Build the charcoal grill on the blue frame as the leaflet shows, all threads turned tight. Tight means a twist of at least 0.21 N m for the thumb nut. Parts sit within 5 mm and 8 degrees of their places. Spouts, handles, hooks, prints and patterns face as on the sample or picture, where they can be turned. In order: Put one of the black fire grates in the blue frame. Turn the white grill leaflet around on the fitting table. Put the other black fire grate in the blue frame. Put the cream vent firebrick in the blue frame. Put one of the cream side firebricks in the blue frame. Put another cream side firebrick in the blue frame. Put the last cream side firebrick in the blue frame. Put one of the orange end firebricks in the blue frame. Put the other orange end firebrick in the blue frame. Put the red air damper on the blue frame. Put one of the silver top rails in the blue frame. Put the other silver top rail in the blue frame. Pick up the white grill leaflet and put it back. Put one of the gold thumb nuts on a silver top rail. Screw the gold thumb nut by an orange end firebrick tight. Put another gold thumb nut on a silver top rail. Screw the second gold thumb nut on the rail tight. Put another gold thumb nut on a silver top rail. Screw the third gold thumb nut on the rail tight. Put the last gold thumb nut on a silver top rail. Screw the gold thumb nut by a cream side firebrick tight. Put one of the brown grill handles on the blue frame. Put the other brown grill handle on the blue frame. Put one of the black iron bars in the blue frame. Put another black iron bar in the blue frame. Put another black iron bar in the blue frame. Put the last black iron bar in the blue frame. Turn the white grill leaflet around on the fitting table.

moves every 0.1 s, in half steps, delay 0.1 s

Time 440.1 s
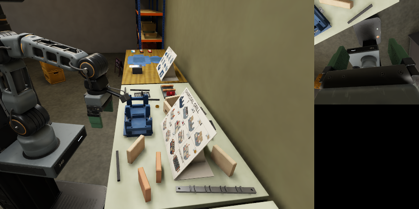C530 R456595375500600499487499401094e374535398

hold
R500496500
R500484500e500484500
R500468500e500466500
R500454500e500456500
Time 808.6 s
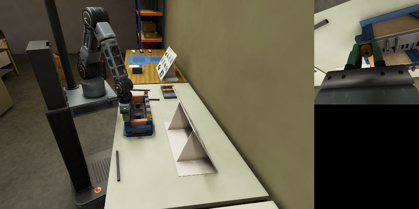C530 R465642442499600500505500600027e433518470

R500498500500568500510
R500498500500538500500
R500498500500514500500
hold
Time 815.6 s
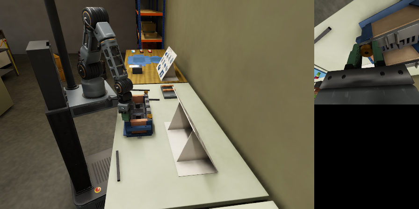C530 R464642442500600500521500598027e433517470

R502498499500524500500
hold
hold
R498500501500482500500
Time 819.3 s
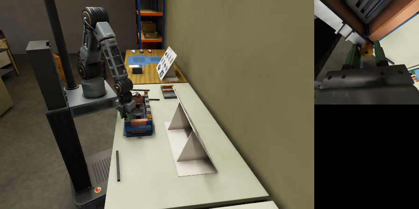C530 R465642442500600500590500456030e433517470

hold
hold
hold
R500500500500520500500
R500500500500548500500
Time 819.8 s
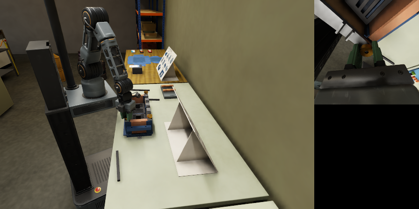C530 R464642442500600500589501455027e433517470

R500500500498576501500
R500500500498596501500
R500500500500606500500
R500500500500610500500
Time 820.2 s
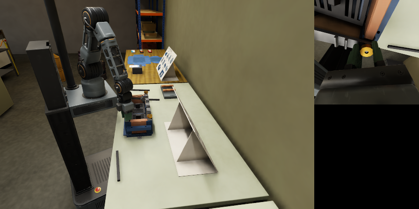C530 R464642442500600500557500418027e433517470

R500500500500610500500
R500500500500610500500
R500500500500612500500
R500500500500612500500
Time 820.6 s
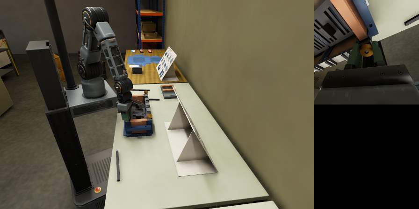C530 R464642442500600500471500404027e433517470

R500500500500610500500
R500500500500610500500
R500500500500610500500
R500500500500610500500
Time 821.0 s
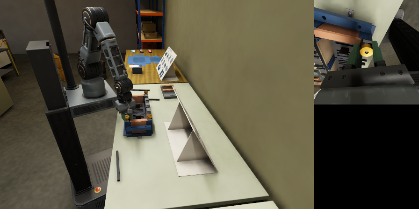C530 R464642442500600500410500456027e433517470

R500498500500612500500
R500498500500612500500
R500498500500610500500
R500498500500610500500
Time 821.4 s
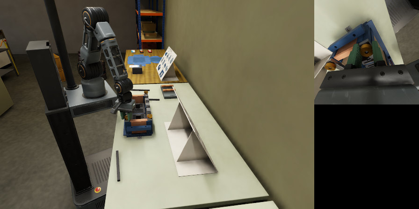C530 R464642442500600500406500535027e433517470

R500498500500600500500
R500498500500586500500
R500498500500564500500
R500498500500540500500
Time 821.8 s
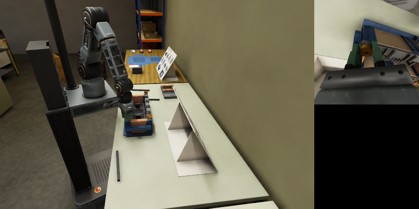C530 R464642442500600500449500586027e433517470

R500498500500526500500
R500498500500522500500
R500498500500522500500
R500498500500522500500
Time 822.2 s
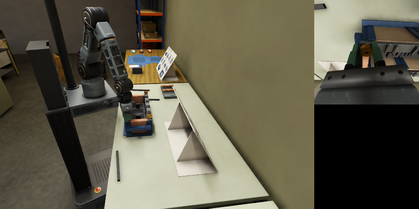C530 R464642442499600500467500595027e433517470

R500498500500522500500
R500498500500522500500
R500498500500520500500
R500498500500514500500
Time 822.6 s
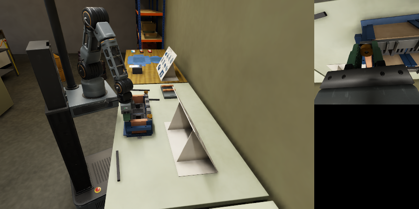C530 R464642442499600500482500598027e433517470

R500500500500496500500
hold
hold
R500500500500498500500
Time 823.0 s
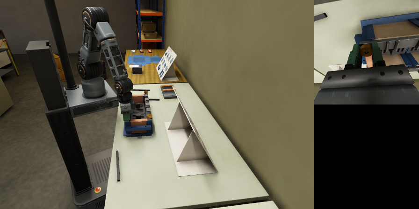C530 R464642442499600500482500598027e433517470

hold
R500500500500498500513
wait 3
R500500500500500500500
hold
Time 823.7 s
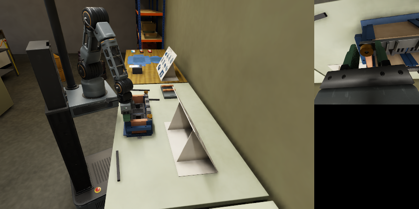C530 R464642442499600500482500598040e433517470

hold
hold
R501484502500500500504
R503468503500498500500
R512460511500488500500
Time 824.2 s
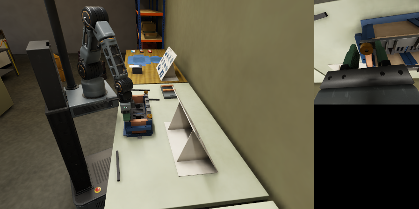C530 R465640442500600500482500598040e432517471

R523462520500478500500
R534470529500470500500
R540480536500464500500
R543490539502462499500
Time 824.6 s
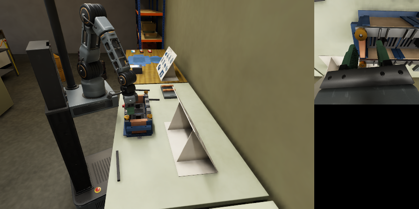C530 R470632447500600499465500594044e429514477

R546496541502462499500
R544500543502460499500
R542500544500460500500
R543502546500460500500
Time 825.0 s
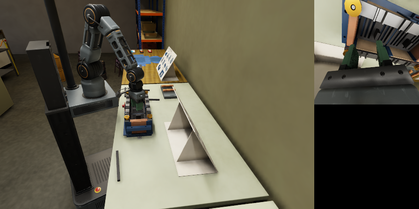C530 R480632456500600500439500580044e432514480

R543504546502462499500
R544506547502462499500
R542506550502460499500
R542508550500460500500
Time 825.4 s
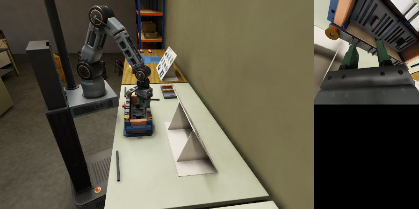C530 R489632466499600500419499559044e437516483

R542508550500462500500
R541510552502462499500
R540510555502460499500
R540510557502460499500
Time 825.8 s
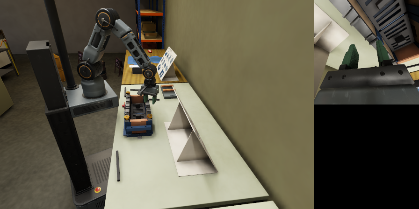C530 R498635477499600500406499533044e443518487

R540510557502462499500
R538510557501462498500
R536510558501460498500
R537510560502460499500
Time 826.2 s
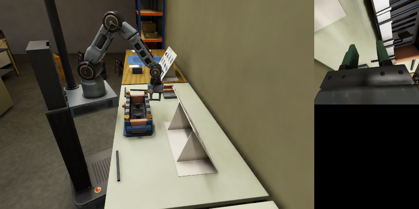C530 R506637489500600501400499504044e449522492

R536510562500462500500
R536510562500462500500
R534510563502460499500
R532512565502460499500
